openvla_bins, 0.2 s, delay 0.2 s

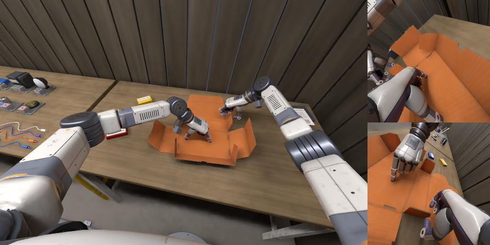R 237 -26 756, -2 72 69, -94 -26 24, 20, tips 16 22 106, 17 70 108, 6 44 74, -10 41 66, -21 39 60. L 73 84 705, 1 66 75, -99 -9 10, 72, tips 16 13 122, 15 -103 125, 6 -43 74, -10 -40 66, -22 -39 59. Base. Camera 591, 0 -67 -74

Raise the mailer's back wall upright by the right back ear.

128 128 128 128 128 128 31 128 131 128 128 126 128 128 128 128 128 128 128 128 128 128 128 128 128 128 128 128 150 128 128 128 128 128 128 128 128 128 128 128 128 128 128 128 128 128 128
